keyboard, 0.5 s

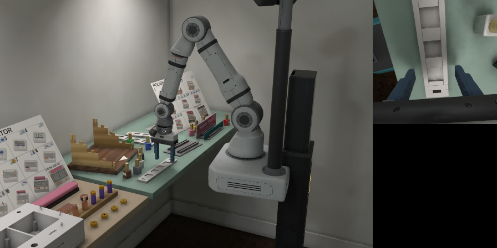R -89 768 1855, 0 100 -1, -89 0 45, 66. Camera 807, 0 31 95, 100 -1 0

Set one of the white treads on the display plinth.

> a1 f21 s1
